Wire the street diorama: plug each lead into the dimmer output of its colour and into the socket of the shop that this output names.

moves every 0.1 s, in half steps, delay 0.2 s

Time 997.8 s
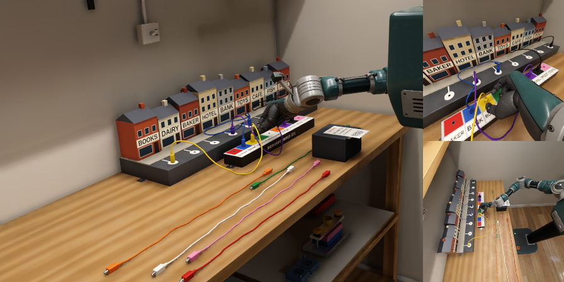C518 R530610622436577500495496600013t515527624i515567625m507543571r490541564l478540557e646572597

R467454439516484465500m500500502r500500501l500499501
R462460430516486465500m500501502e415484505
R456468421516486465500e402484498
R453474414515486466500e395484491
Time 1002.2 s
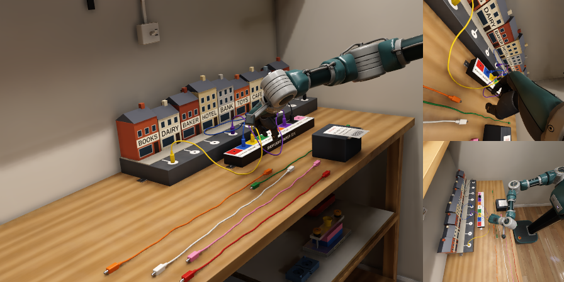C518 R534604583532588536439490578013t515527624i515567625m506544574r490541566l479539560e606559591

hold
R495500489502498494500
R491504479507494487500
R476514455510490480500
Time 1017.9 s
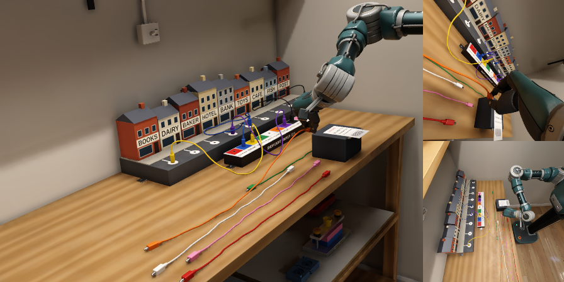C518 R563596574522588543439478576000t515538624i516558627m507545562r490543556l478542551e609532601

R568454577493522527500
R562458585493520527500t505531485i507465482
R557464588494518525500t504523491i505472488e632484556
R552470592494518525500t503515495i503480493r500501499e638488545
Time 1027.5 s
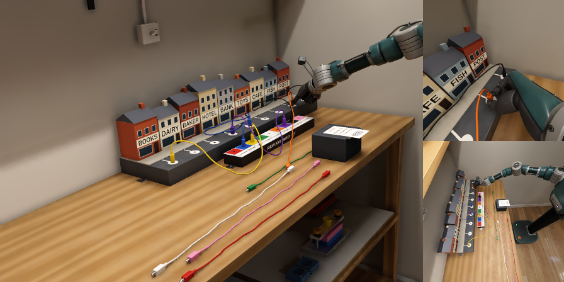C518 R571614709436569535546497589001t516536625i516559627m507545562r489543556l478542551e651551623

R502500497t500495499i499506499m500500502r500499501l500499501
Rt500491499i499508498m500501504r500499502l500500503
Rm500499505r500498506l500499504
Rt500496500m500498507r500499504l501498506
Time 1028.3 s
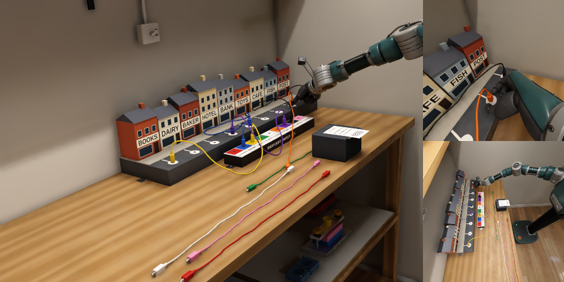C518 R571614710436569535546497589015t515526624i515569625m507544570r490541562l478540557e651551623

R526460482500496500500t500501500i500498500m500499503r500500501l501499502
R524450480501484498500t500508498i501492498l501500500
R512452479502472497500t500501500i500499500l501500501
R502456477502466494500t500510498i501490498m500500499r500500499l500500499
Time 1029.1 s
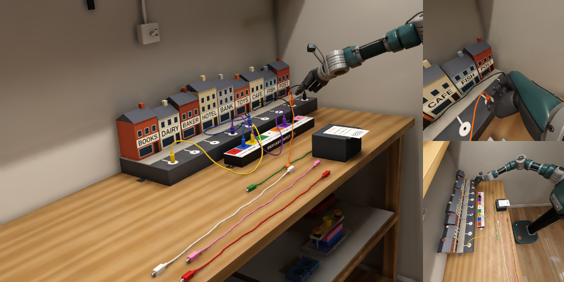C518 R574602703433571521524495597004t515533623i516560624m506543573r490540566l478539559e667542626

R491474441502462494500e524464500
R488476435502462494500e519464501
R489480430502462494500
R488484425502462494500
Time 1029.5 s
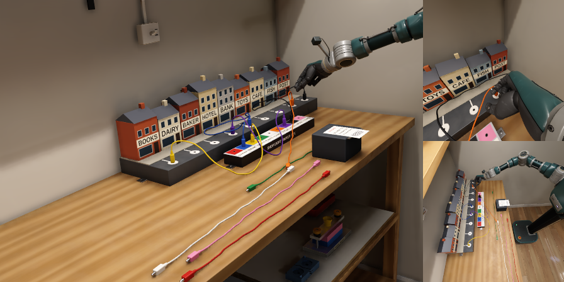C518 R572595693433574503497493600012t515527624i515566625m506544575r490540567l478539560e674535627

R486488421502462494500e512472497
R484490417502462494500e511488498
R483494411502460494500e514500498
R482496405503460492500e507506500
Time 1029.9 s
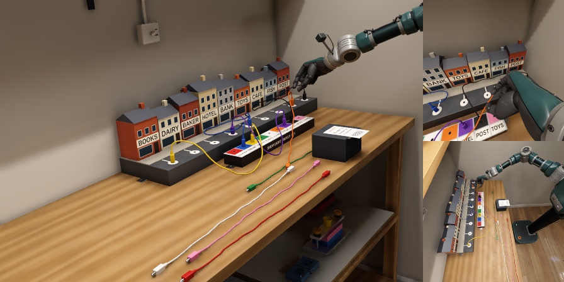C518 R570592679438577487470492595012t515527624i515566625m506544575r490540567l478539560e677529626

R480498404503462492500
R482500403502462494500
R482506403502460494500
R483508404502460494500
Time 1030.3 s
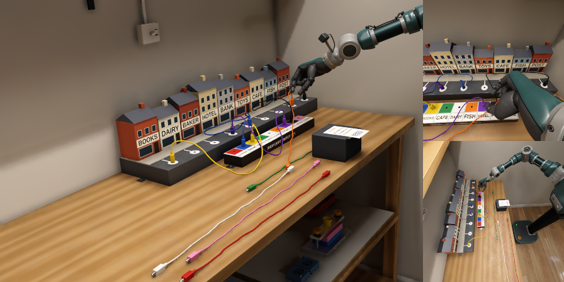C518 R566591660447581473445493583012t515527624i515566625m506544575r490540567l478539560e679529626

R480510404502462494500
R480512404502462494500
R482516405505462494500e473514503
R483518408505462494500e469512502
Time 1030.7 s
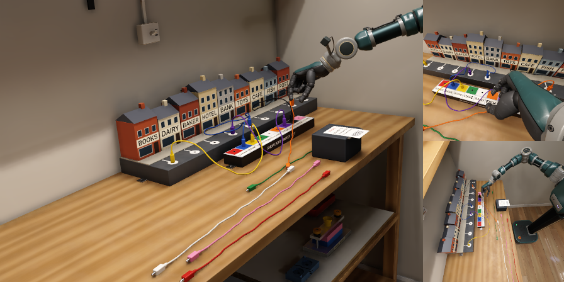C518 R562593641460583461424495565012t515527624i515566625m506544575r490540567l478539560e678531626

R483520411502462494500e467518501
R481524410500464493500e463524500
R481530410502466494500e454522499
R482540405502476497500e460514498
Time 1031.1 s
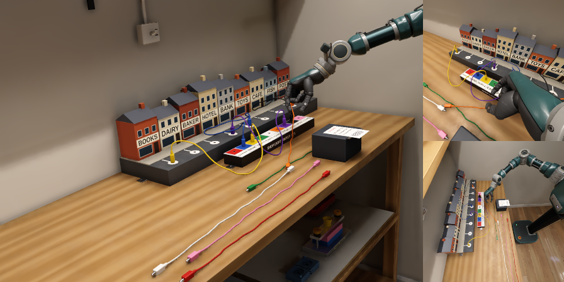C518 R559598622476586454409498542012t515527624i515566625m506544575r490540567l478539560e672534627

R484548407e458508497
R488558415500498500500e456510495
R489560430e455508494
R494556451e460514493
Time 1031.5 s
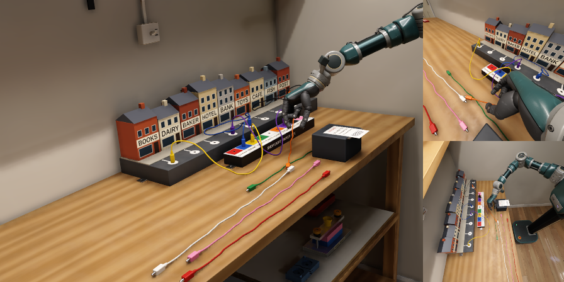C518 R555606603487587452403500526012t515527624i515566625m506544575r490540567l478539560e663537626

R497544470500500500500e472514494
R501524486
R500508493
hold
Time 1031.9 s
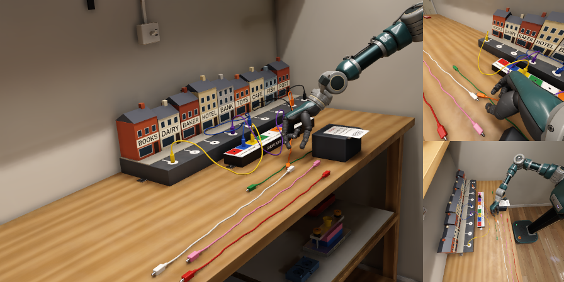C518 R553617593487586451403500526012t515527624i515566625m506544575r490540567l478539560e655538625

hold
hold
Re514524501
Re523546499
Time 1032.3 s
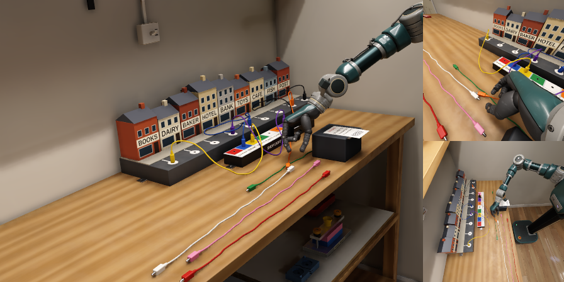C518 R553619592487586451403500526012t515527624i515566625m506544575r490540567l478539560e654538625

Re527558497
R500498497e524556495
R500498497e520554492
Re524554490
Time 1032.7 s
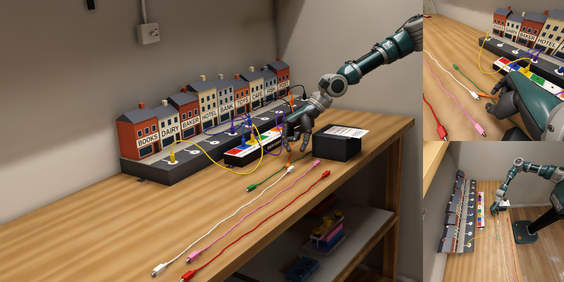C518 R553619592487586451403500526012t515527624i515566625m506544575r490540567l478539560e658545625

Re519556487
Re518554486
R500498497e515554483
Re511554481
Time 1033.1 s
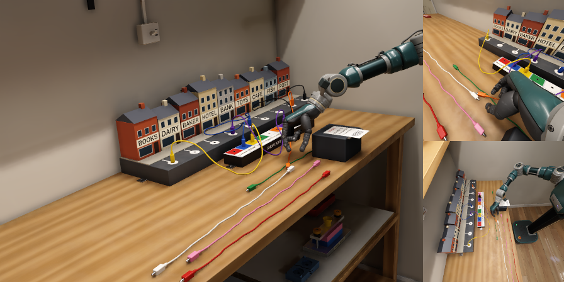C518 R553618592487586451403500526012t515527624i515566625m506544575r490540567l478539560e662556623

R500498497502500501500e511554478
Re509556474
R500498497e507556473
Re503548475
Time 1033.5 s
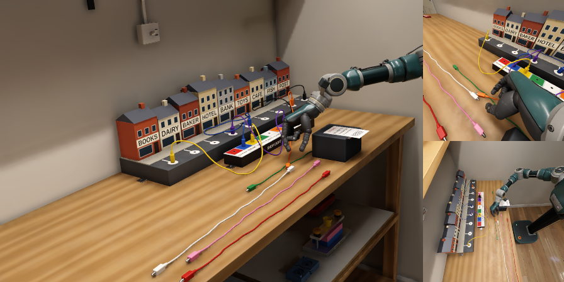C518 R553618592487586451403500526012t515527624i515566625m506544575r490540567l478539560e665567619

hold
hold
hold
R493506483500494500500t500497500i500504500
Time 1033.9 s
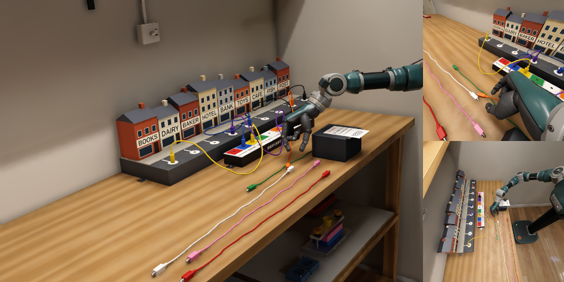C518 R553618592487586451403500526012t515527624i515566625m506544575r490540567l478539560e666577615

R486514465500488500500
R479522448500484500500i500503500
R478524445502484501500
R482524453502486501500
R487522466500490500500
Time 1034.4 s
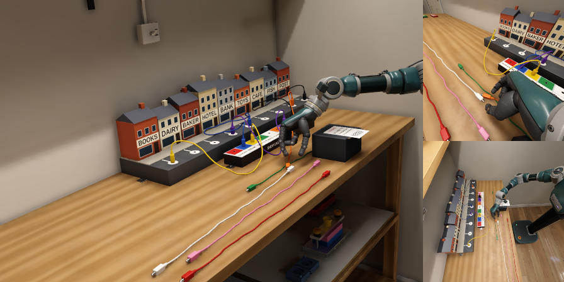C518 R551621586491586450402500519017t515525624i515569625m506544575r490540567l478539560e662578613

R494522481500494500500
R499522492
R501516496
R500506500
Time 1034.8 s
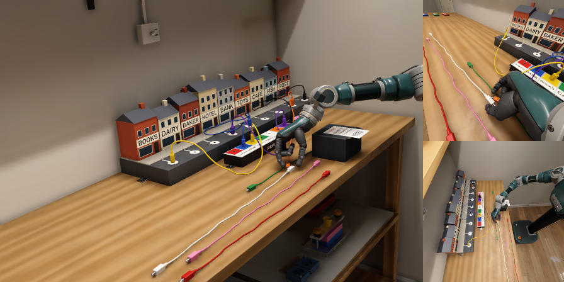C518 R548626579494586450401500511017t515525624i515569625m506544575r490540567l478539560e657581610

R501502506
R499502514
R499502519
R498502520t498500500
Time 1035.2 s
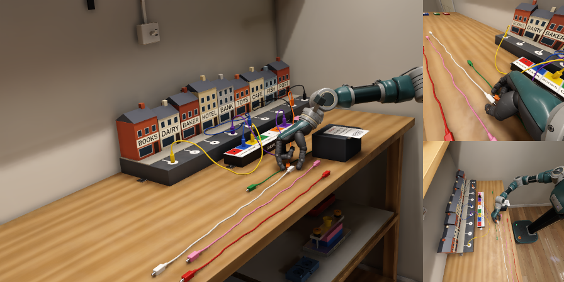C518 R548628579494586450401500511017t516524624i515569625m506544575r490540567l478539560e657582610

R498502520
R496502519
R498502513i499501500
Rt497500500
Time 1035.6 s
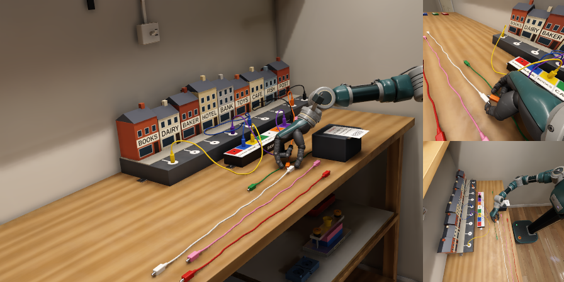C518 R547628584494586450401500511017t516524624i515569625m506544575r490540567l478539560e657582610

hold
hold
R501502508t498504500i500496500
R501500516t499511498i501490498m500500498r500500498l500500499
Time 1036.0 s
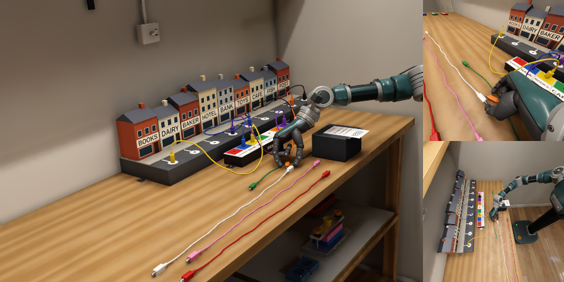C518 R547628585494586450401500511017t516524624i515569625m506544575r490540567l478539560e656581610

Rt501522493i503479493m500500497r500500497l501500497
R501500506t502530488i505472488m500500497
Rt503523491i504478491m500500497r500500497l501501497
Rt501514495i502486495m500500497r500500497l501500497
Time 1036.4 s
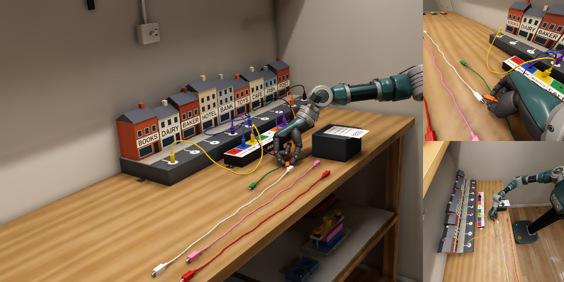C518 R547628588494586450401500511000t516536622i516558623m506544572r490540564l479539558e656581611

Rt501506499i501494499m500500497
Rt501505498i501495498m500500497r500500497l500500498
Ri501494498m500500497l500500498
Rt501509498i502490497m500500497r500501497l500500498
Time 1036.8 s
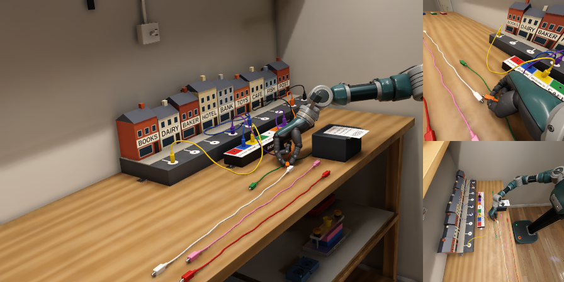C518 R547628588494587450401500511000t515536622i516558624m506544569r490540561l479539555e656581611

hold
Rm500500497r500501498l500501498
Rt501510497i501491497r500501498
Ri501490497m500501498
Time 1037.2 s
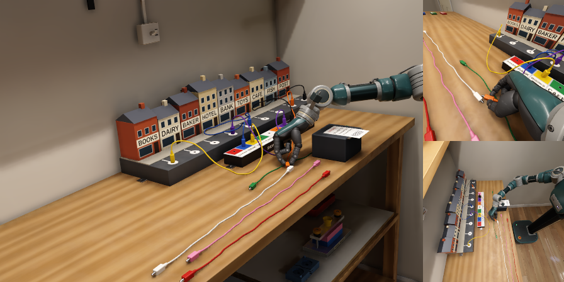C518 R547628588494587450401500511000t516536623i517558624m507544565r490541558l479540553e656581611

Rr500501499l500501499
hold
hold
Rt501511497r499501499
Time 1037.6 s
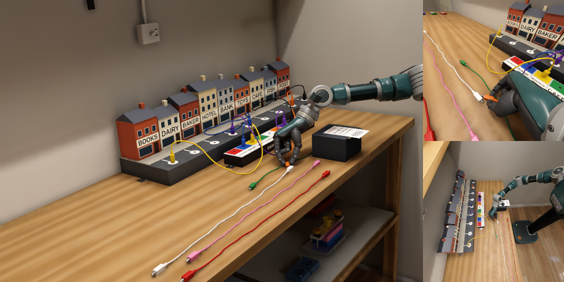C518 R547628588494587450401500511001t515536623i516558624m507545563r490542556l478541551e656581611

R502502497
hold
Rt502512496i502487496r500501500
R500502497t502515495i502484494
Rt502518493i503481492
R501498496t503522491i504478490
R505482494506500499500t503525489i505475488
R510464493511502498500t503524490i504477489
R517450490521502495500t502515494i503485494m500501499r500500499l500501500
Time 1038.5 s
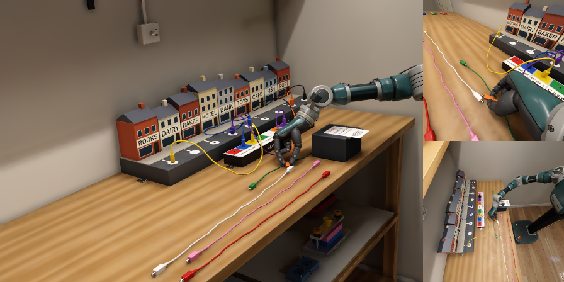C518 R547628588494586450401500511000t516536623i516557624m507545563r490543556l478542551e656581611

R524450488530502492500t502512496i502488495
R525452496536504491500t502515495i501485494
R523454506537504493500t503518493i502482492
R519458519537504493500t503521491i503479490
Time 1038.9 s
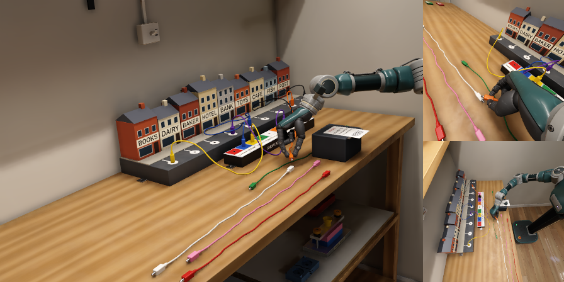C518 R550620587497593463401501512000t515536623i517558625m507545562r490543556l478542551e658576614

R514458528537504493500t503524490i504477489
R512462538537504493500t504526488i504474487
R510466547537504493500
R508472553536504491500t504523490i503477489e489466512
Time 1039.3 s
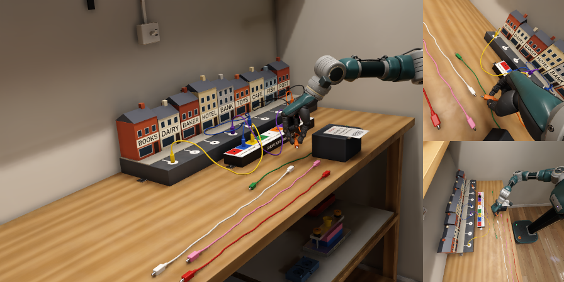C518 R554611592501599489401503516000t515537623i518558625m507546562r490543555l478542551e658570617

R505476558537504490500t504515495i502485494
R500478562539504491500t503510497i501489496
R496482564537504493500i500489496
R494486570537504493500
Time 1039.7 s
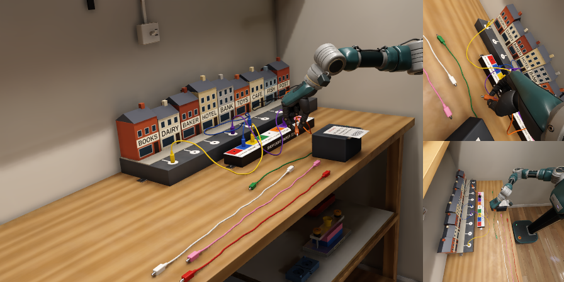C518 R556605604507599515402504520000t515537623i518558625m507546562r490543555l478542551e655563620

R491494570537504493500i501490496
R489500569537504493500
R486504567537504493500t502513495i502488495
R483510567539504494500i502488496
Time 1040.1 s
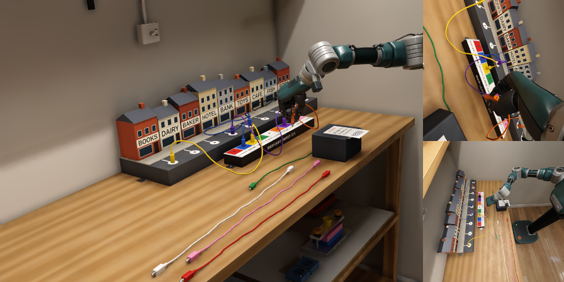C518 R556602620514591540403504524001t516536624i516558624m507546562r490543555l478542551e652560620

R482516566539504494500e473498493
R478524561537504493500t501515494i503485494m500500501
R476528557537504493500t501518493i503481492
R474534546535504493500t501520492i504478490
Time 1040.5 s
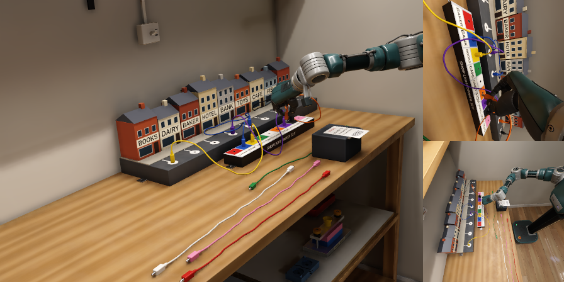C518 R553603635520576562404502528000t517537623i516558625m507546562r490543555l478542551e647560619

R475536538534504495500t502523490i505476489
R480532528526502494500t502526488i505474487
R485526517520500497500t502527488i505473487
R493512507510500500500t502523490i505476489
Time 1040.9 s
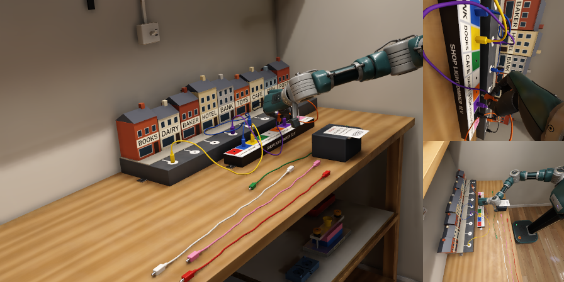C518 R548609647526557578405500532000t517537623i516558624m507546563r490543555l478542551e639563615

Rt500516494i502483493m500500499
Rt500511497i502488496
hold
hold
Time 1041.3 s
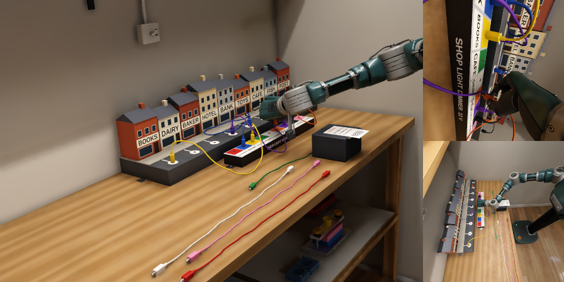C518 R546612650527549582405499532000t517537623i516558625m507546563r490543555l478542551e636565613

Rt500513496i502487496m500500501
hold
hold
hold
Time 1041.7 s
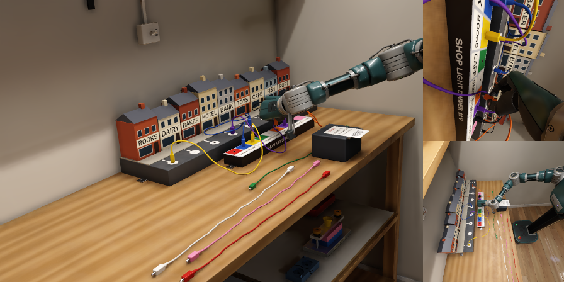C518 R546612650527550582405499532001t516536624i516558625m507546562r490543555l478542551e636565613

hold
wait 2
R501496498
hold
hold
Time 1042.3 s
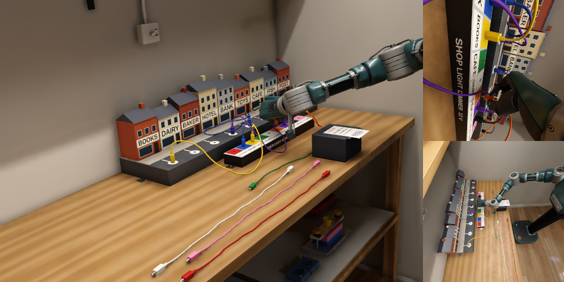C518 R546612650527550582405499532001t515536624i516558625m507546563r490543555l478542551e636565613

hold
R502504494t501514496i502486495
R506508492499500502500
R506512492
R505510496
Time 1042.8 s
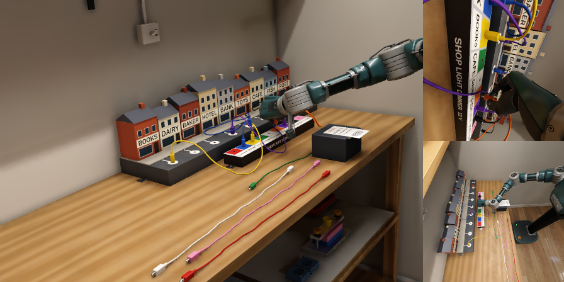C518 R546612650527550582405499532000t515536624i516558625m507546563r490543555l478542551e636565613

R504510498
R504510498
Rt502516494i503483494
Rt502519493i503480493
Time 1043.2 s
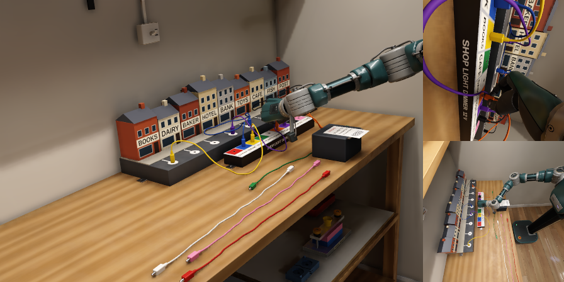C518 R547615649527550582405498532000t515537624i516558625m507546563r490543555l478542551e637566613

Rt503522491i504477490
R503502500500500500500t503524489i505474488
Rt504527488i506471486
Rt504530486i505468484
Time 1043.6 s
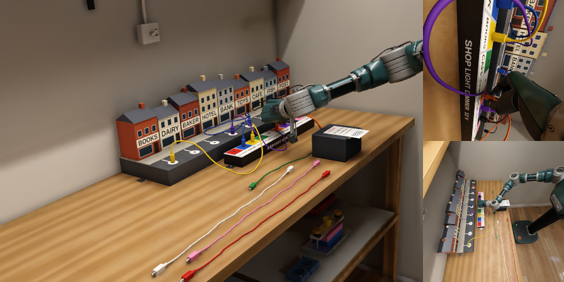C518 R547615649527550582405498532000t514537624i516558626m507546563r490543555l478542551e637566613

hold
Ri506469484
hold
hold
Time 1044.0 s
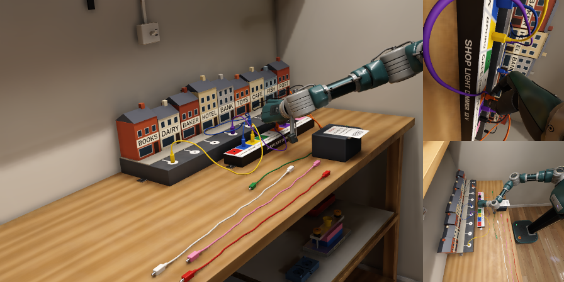C518 R547615649526550582405498532000t515538624i516558626m507546563r490543555l478542551e637566613

hold
hold
hold
hold
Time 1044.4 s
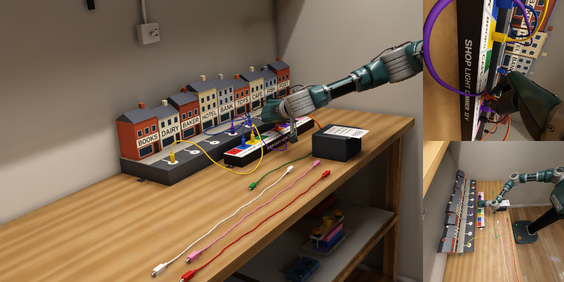C518 R547615649526550582405498532000t515538624i516558626m507546563r490543555l478542551e637566613

hold
hold
hold
R504508498502500494500
R505512496503500490500
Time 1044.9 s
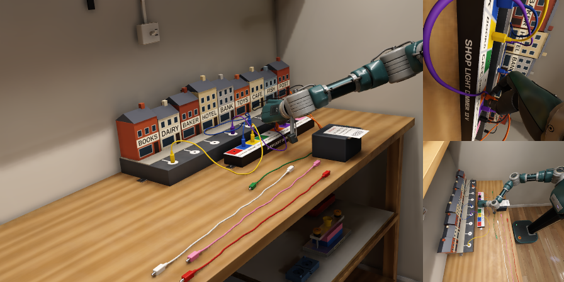C518 R547615649526550582405498532000t515538624i516558626m507546563r490543555l478542551e637566613

R505514496
R507516497
hold
hold
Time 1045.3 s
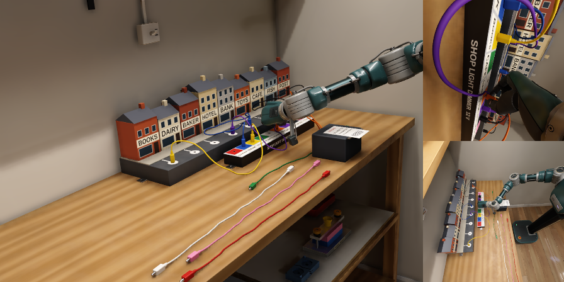C518 R547617649528548583405501531000t514538624i516559626m507546563r490543555l478542551e636567612

R506508499498502496500
hold
hold
hold
